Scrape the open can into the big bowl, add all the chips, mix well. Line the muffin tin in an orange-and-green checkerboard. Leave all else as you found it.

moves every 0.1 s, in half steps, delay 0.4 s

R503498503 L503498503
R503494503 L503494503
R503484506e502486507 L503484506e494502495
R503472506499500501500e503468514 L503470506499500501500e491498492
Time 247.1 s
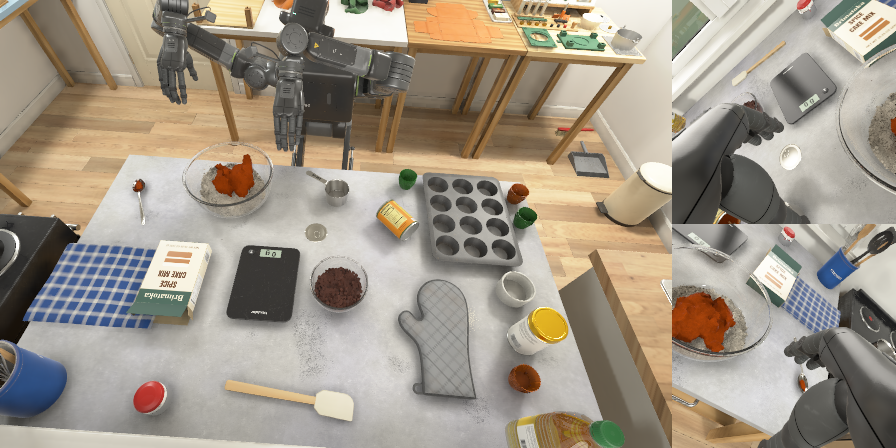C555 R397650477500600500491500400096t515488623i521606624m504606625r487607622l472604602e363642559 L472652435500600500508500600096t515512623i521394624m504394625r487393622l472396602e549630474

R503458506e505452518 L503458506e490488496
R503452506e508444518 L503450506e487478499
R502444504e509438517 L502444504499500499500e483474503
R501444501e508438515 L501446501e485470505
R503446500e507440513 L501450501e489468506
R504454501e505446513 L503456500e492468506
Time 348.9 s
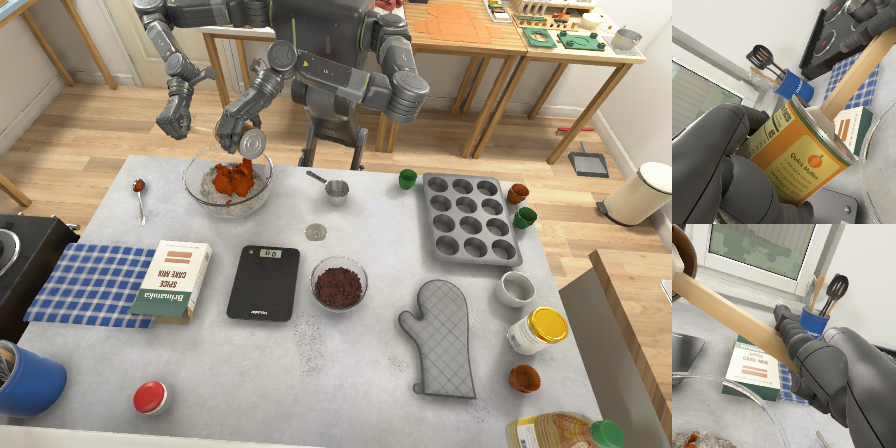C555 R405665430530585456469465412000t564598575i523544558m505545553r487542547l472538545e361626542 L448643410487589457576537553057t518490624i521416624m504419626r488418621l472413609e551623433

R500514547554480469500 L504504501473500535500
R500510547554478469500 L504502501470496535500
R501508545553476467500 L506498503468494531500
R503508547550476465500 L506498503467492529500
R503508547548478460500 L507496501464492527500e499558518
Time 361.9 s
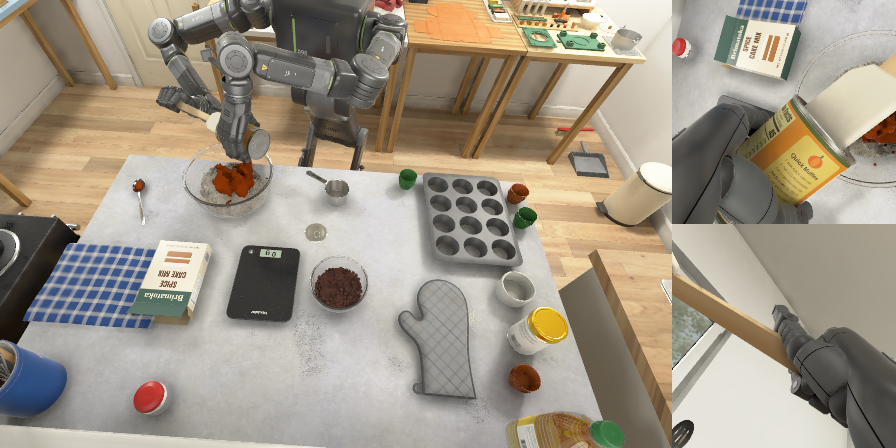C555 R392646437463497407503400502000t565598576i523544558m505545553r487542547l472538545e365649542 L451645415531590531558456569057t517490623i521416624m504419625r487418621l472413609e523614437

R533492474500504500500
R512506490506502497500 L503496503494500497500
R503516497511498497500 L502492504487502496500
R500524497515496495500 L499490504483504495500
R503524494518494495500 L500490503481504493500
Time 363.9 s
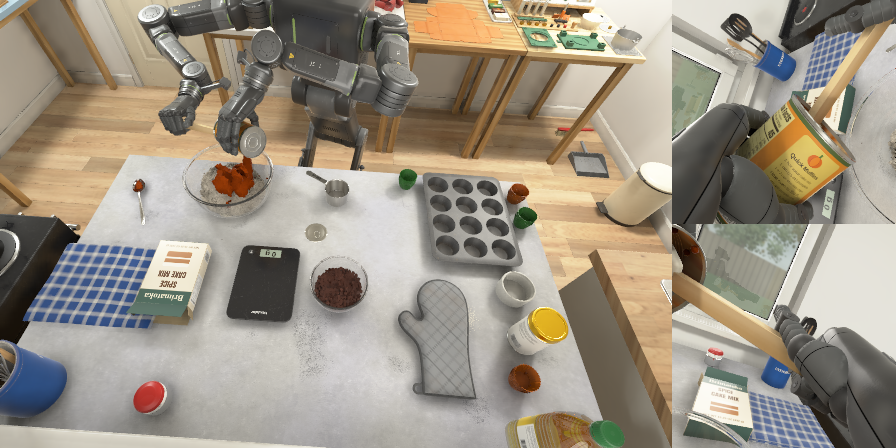C555 R404660426511575435470441426000t564598575i523544558m505545553r487542547l472538545e362633541 L448643411503595469577518561057t517490623i521416624m504419625r488418621l472413609e543619434

R507520531549484472500 L503500500478506532500
R504516537552482472500 L503502500476504535500
R500514544554482472500 L503504500476502537500e531560510
R500512547556480470500 L504502501474498536500
R500510547554478469500 L504500501471496533500
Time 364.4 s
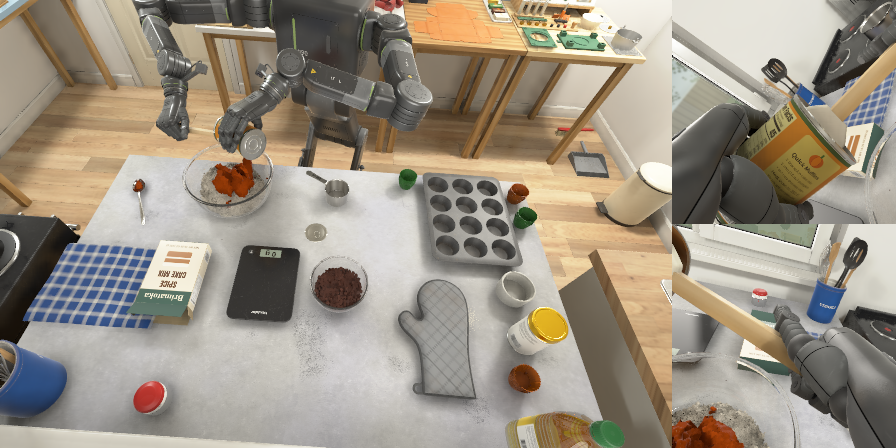C555 R405666434539587472469484406000t564598575i523544558m505545553r487542547l472538545e361622542 L447643410476584452572549550057t517490623i521416624m504419625r488418621l472413609e554630434

R501510545551478466500 L506498503468494531500
R501510545551478463500 L507498501465492528500
R501508545550478462500e507510460 L507496501464492527500
R501504545548480463500 L504496501464494524500
R500500538540488472500 L503496500469496515500
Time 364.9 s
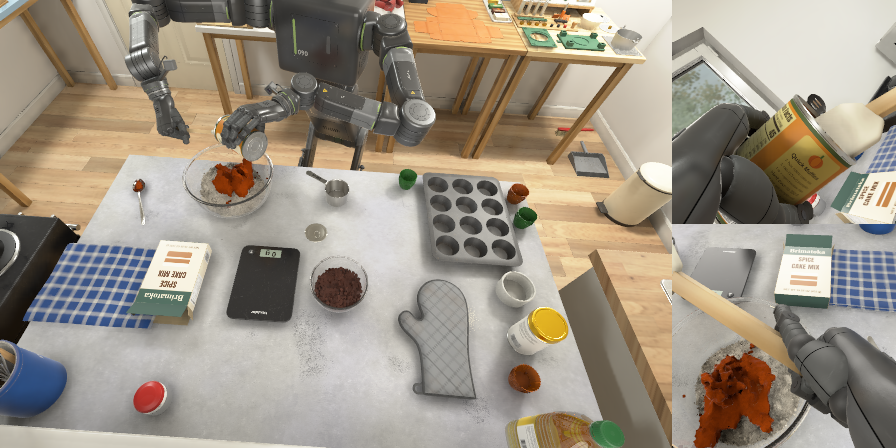C555 R405669446565575516484534407000t564599575i523544558m505545553r487542547l472538545e362621538 L446643410454560435553577535057t517490623i521416624m504419625r488418621l472413609e559646437

R500498533532494481500 L503496500476498511500e499522510
R496494524525496488500 L503496500482500508500
R494492521520496491500 L503496500483500506500
R492492520518494490500 L503496500485500505500
R489490523519494488500 L501494501485500505500
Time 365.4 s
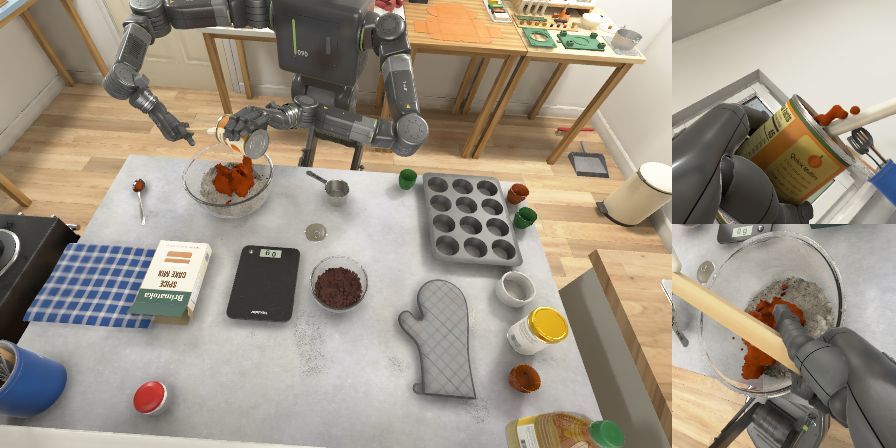C555 R405670456579542545507567426000t564598575i523544558m505545553r487542547l472538545e364624531 L447641410449533420538592514057t517490623i521416624m504419625r488418621l472413609e560658441

R481478523521496495500 L501494501487502502500
R472462523523498505500 L501496501489502500500
R468448519522498512500 L504496501490502502500
R471450516519498515500 L504496501493500502500
R479468508495502526500 L504496501508498494500
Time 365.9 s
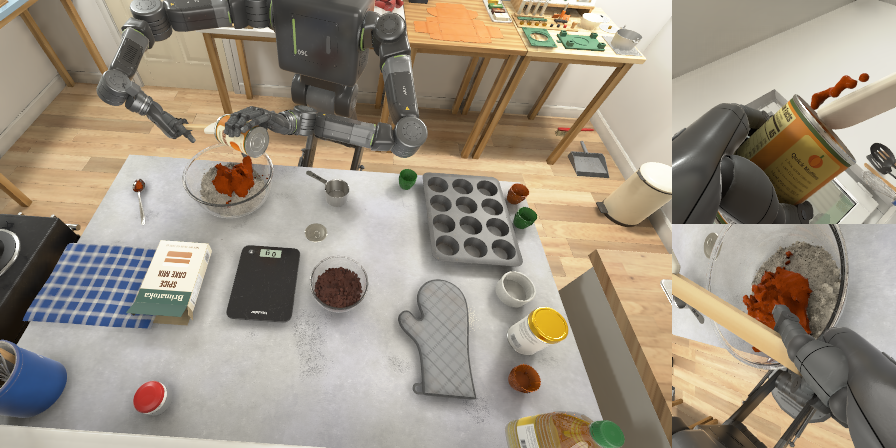C555 R402667462580526554516578439000t565598576i523544558m505545553r487542547l472538545e365625528 L447640410447520418534594501057t517490623i521416624m504419625r488418621l472413609e560661443

R487488499469508536500e486470550 L503498500525494485500e494470486
R493498496452510542500 L503498503535494481500
R494498497449512543500 L504500504538494478500
R496500496449514543500 L504502504538494478500
R496500493446514543500 L504500501539494476500e481452479
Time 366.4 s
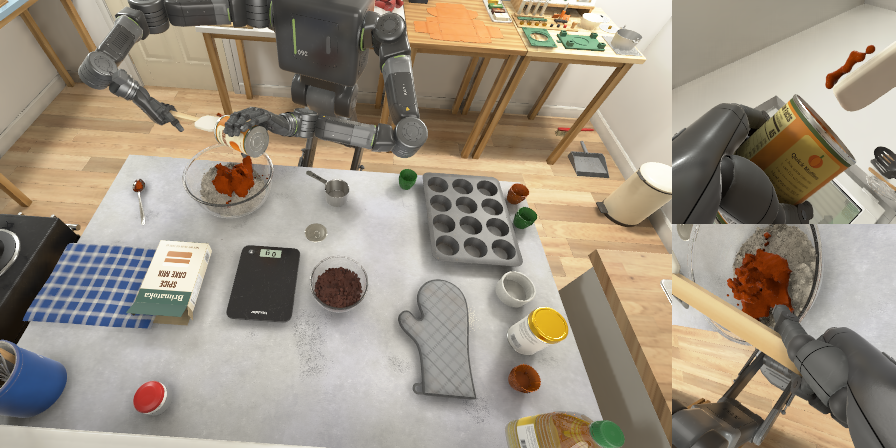C555 R395659464576538553500581441000t565598576i523544558m505545553r487542547l472538545e364618532 L447640409449525418538593504057t517490623i521416624m504419625r488418621l472413609e560659442

R497500492447514541500 L503502500538494478500
R496500493446514540500 L504500501538494478500e480444481
R494500492446514540500 L503500503536494476500
R494502492446512540500 L504498504537494475500
R493502490446512540500 L504498504537492475500
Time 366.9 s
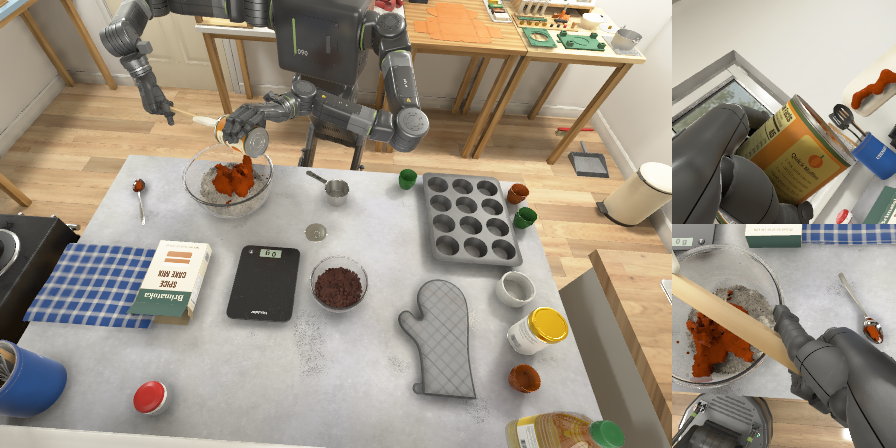C555 R392662461557580519468543415000t565598576i523544558m505545553r487542547l472538545e361617551 L447642410461558429553578534057t517490623i521416624m504419625r488418621l472413609e557648437

R491498489446512540500 L504498504536492476500
R491496489447512538500 L503498503535492478500
R494496489450510535500 L504500504533494479500
R495496490458508527500 L506498503526494484500
R500494492468506519500 L504498501519496488500
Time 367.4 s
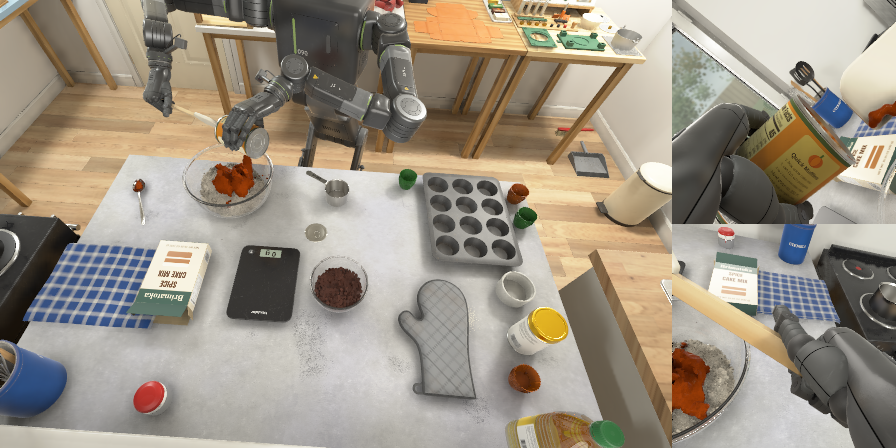C555 R389663457526593474453489412000t565598576i523544558m505545553r487542547l472538545e361622566 L448644411480584449564551558057t517490623i521416624m504419625r488418621l472413609e550636434

R501494493481504512500 L504496501511498494500
L503498503
hold
R501496501
hold
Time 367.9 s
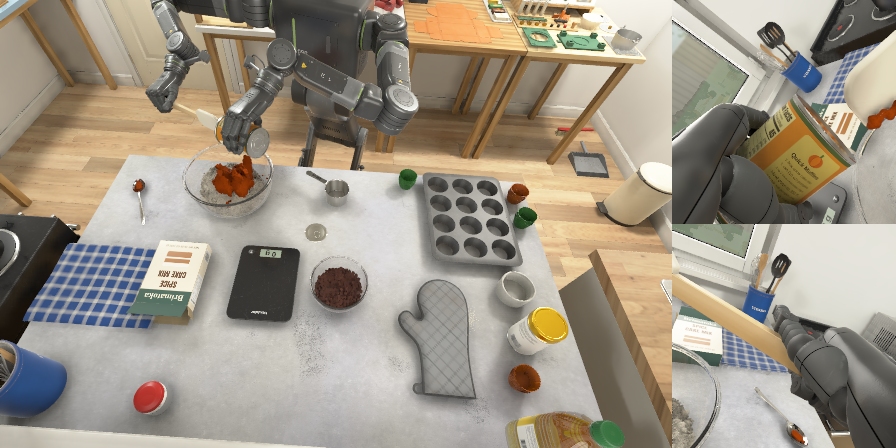C555 R387662453505584445454453425000t565598576i523544558m505545553r487542547l472538545e362625569 L449644412493594467567529569057t517490623i521416624m504419625r488418621l472413609e544631434

R501496501500502500500
R504496498499500499500 L507498501501502501500
R523488478491492486500 L538506497510512510500e557510501
R545480455482484469500e495496470 L571514495522524521500e612532509
R560474439475478460500 L576518501529532527500
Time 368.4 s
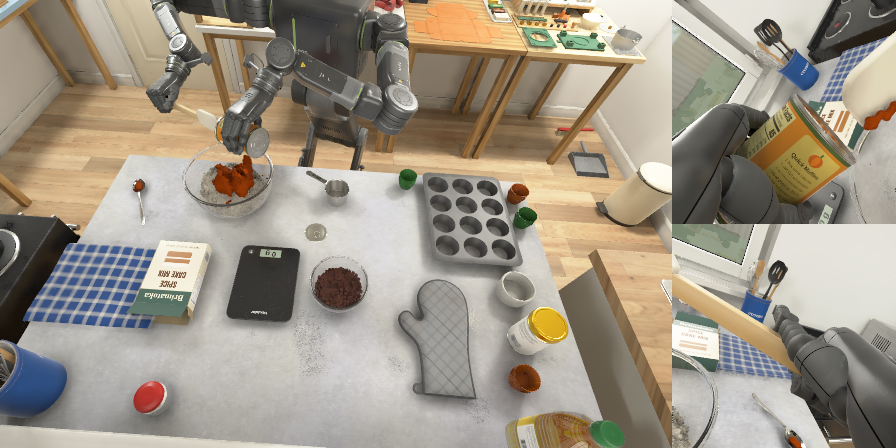C555 R386662453504583445454452425000t565598576i523544558m505545553r487542547l472538545e362625569 L449644412493594467567529569057t517490623i521416624m504419625r488418621l472413609e544631434

R566470433473476458500 L553516511532534530500
R563476436475476457500 L492514529528530526500
R558476436475476457500 L438512543522524521500
R558478436473476456500 L401510555517520516500
R555478439473478458500 L397512554516518515500
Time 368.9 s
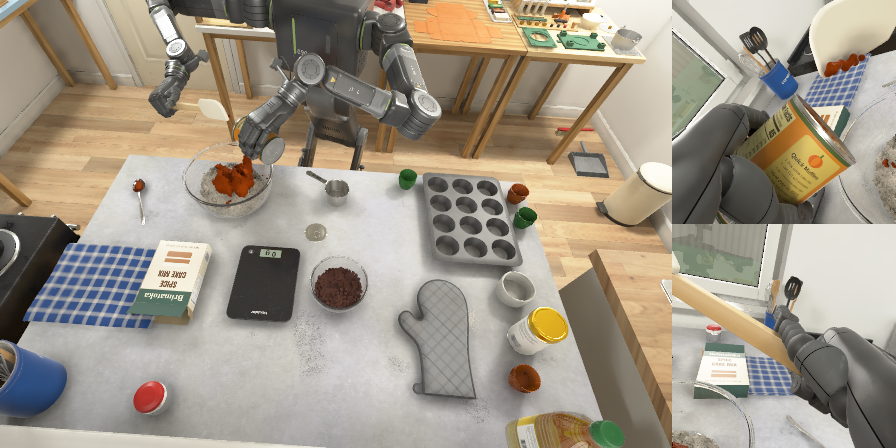C555 R397657442530570435453452426000t565598576i523544558m505545553r487542547l472538545e361625561 L460648413474596487575529560057t517490623i521416624m504419625r488418621l472413609e565638436

R538484459482486469500 L401510552516518515500
R521490484491494486500e505526483 L411510551515516517500
R508492500 L443504537510510512500
L478500518
hold
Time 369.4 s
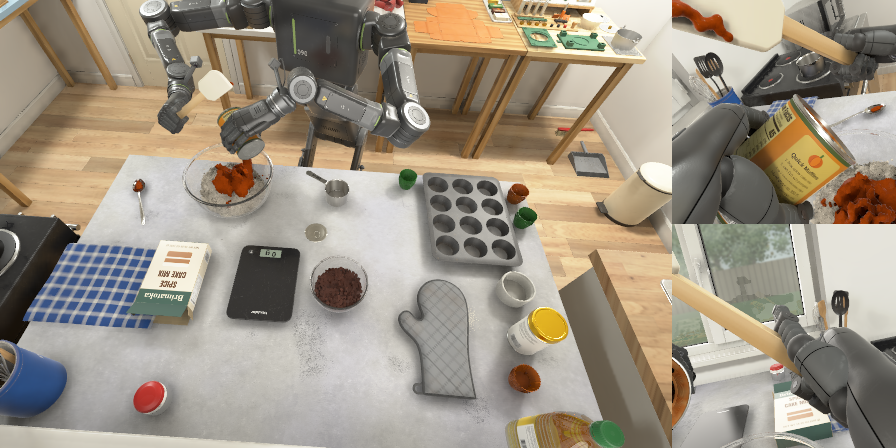C555 R411652426561541433450454427000t565598576i523544558m505545553r487542547l472538545e362638547 L439651425459591509580531551057t517490623i521416624m504419625r488418621l472413609e551646436

hold
hold
hold
hold
hold
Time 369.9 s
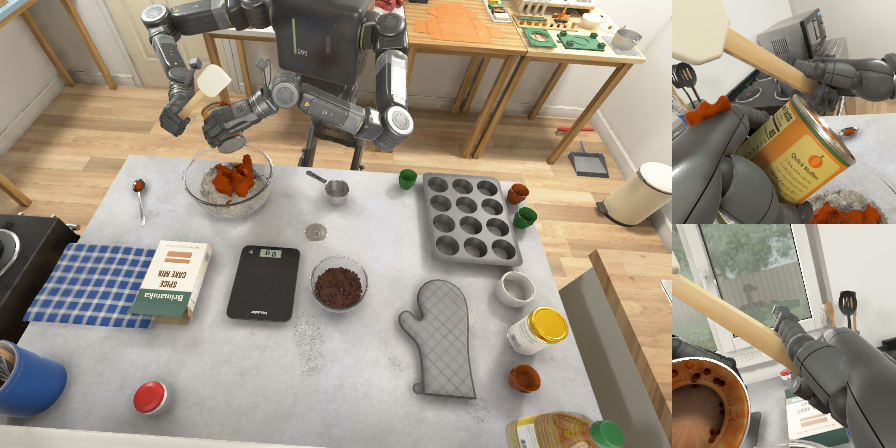C555 R412651426562540432450453427000t565598576i523544558m505545553r487542547l472538545e362638546 L431652430455588515581533549057t517490623i521416624m504419625r488418621l472413609e546648437

L503496503
hold
hold
hold
hold
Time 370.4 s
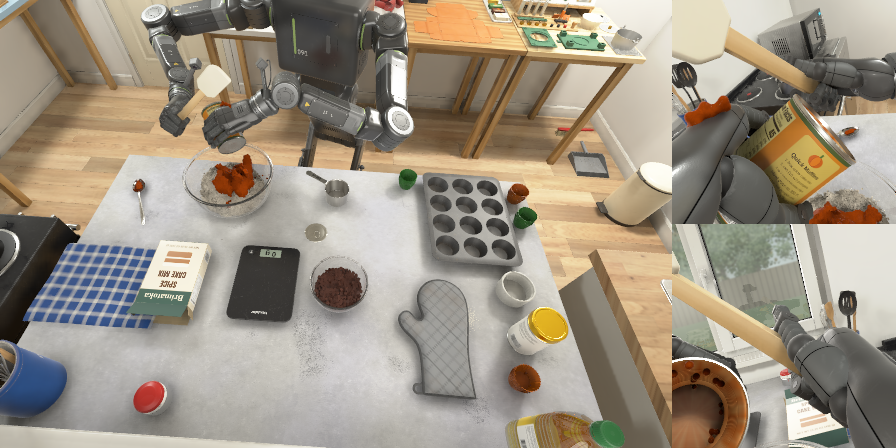C555 R412651426562540432450453427000t565598576i523544558m505545553r487542547l472538545e362638546 L431652430455588515581533549057t517490623i521416624m504419625r488418621l472413609e546648437

hold
hold
hold
hold
hold
hold
